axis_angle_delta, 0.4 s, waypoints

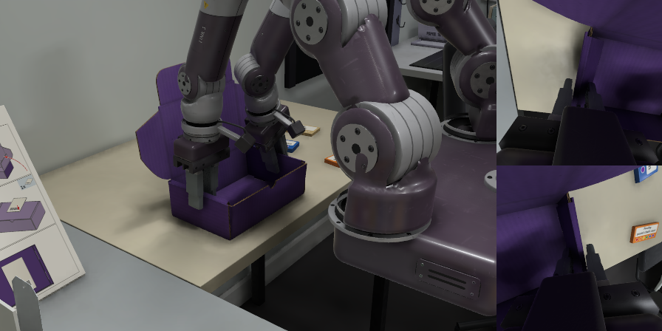R 431 -105 60, 4 -39 -92, -3 -92 39, 25. L 438 120 64, 5 0 -100, -3 -100 0, 24. Base. Camera -216 809 543, 57 -72 -40, -79 -62 -1

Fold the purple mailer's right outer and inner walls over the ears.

right position: -0.1 0.1 0.3; rotation: 1.00 0.01 0.01 14.1; gripper: 2.4
left position: -0.1 0.1 0.0; rotation: 0.92 0.29 -0.25 0.1; gripper: 2.4
base: 0.0 0.0 0.0
